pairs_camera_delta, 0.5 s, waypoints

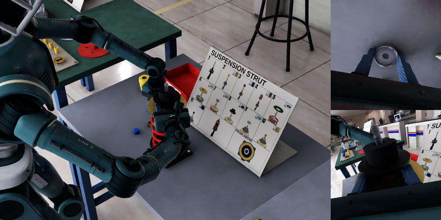R 6 -27 1710, -15 -61 78, 99 -13 9, 54. L -29 6 2023, 3 77 63, 84 32 -43, 47. Base. Camera 2022, -4 -78 -63

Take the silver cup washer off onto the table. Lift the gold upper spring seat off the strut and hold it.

R: position x=-2 y=-79 z=-70 rotation rx=+0.7 ry=+0.4 rz=+0.2 grip=-12 | L: position x=-1 y=+2 z=+1 grip=-10 | base forward=+0 left=+0 turn_left=+0.0
